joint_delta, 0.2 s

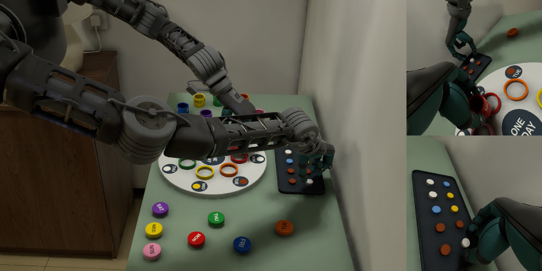R joints 63 9 -75 42 76 -41 -19, 698 -25 41, 0 0 -100, 71 71 0, 34, tips 15 22 125, 24 71 126, 6 71 125, -10 40 66. L joints 40 39 -65 109 28 -64 42, 510 80 73, 0 0 -100, -92 39 0, 31, tips 14 -22 124, 24 -69 125, 6 -67 125, -10 -42 57. Torso joints 475. Base. Camera 493 -952 799, -6 82 -57, 100 7 -1

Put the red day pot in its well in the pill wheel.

R500500500501500500500501t500500500i500500499m500500500r500500500 L504475490478493511486485t500491499i500504499m500503499r500500500 B500500500
